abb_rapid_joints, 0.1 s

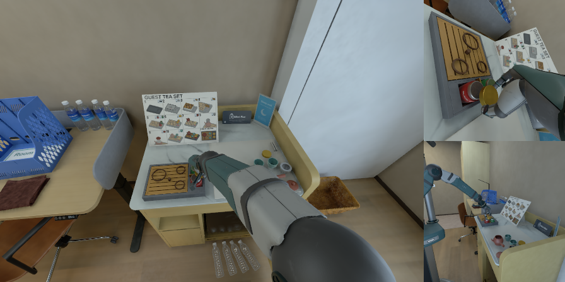R joints -83 31 97 13 -21, 138 622 101, 22 4 -98, -15 99 0, 30, tips 15 16 124, 15 76 125, 6 45 63. Torso joints 630. Base. Head 60 45. Camera -20 244 695, 35 62 -70, 87 -50 0
MoveAbsJ [-82.6,30.8,97.2,13.0,-20.5], vmax, fine, tool0;
g_MoveTo 30.0;
Set_thumb [15.0,15.5,124.2];
Set_index [15.4,76.3,125.2];
Set_middle [6.3,44.7,62.9];
Set_torso [630.2];
Set_base [0.0,0.0,0.0];
Set_head [60.1,44.6];

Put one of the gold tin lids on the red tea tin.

MoveAbsJ [-84.7,30.9,97.8,12.3,-20.5], vmax, fine, tool0;
g_MoveTo 14.7;
Set_thumb [15.9,29.2,122.3];
Set_index [16.6,62.7,123.2];
Set_middle [6.4,44.3,63.1];
Set_base [-0.1,0.0,0.0];
Set_head [60.0,44.6];
